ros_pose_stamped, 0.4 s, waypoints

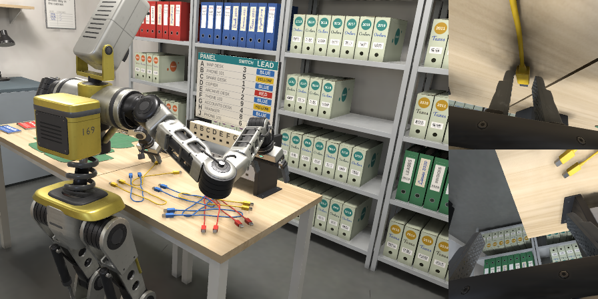R 361 -485 184, 49 -9 -86, 17 98 0, 110. L 574 192 20, 57 4 -82, -7 100 0, 26. Base. Camera -805 -940 647, 84 46 -30, 50 -86 7
right_pose: {position: {x: 0.3608, y: -0.4846, z: 0.1841}, orientation: {x: 0.084, y: 0.962, z: -0.023, w: 0.259}}
right_gripper: {position: 0.1100}
left_pose: {position: {x: 0.5741, y: 0.1917, z: 0.0197}, orientation: {x: -0.034, y: 0.954, z: 0.011, w: 0.299}}
left_gripper: {position: 0.0258}
base: {forward: 0.0000, left: 0.0000, turn_left: 0.000}

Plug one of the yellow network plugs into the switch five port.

left_pose: {position: {x: 0.5578, y: 0.1856, z: 0.0580}, orientation: {x: -0.019, y: 0.954, z: 0.006, w: 0.299}}
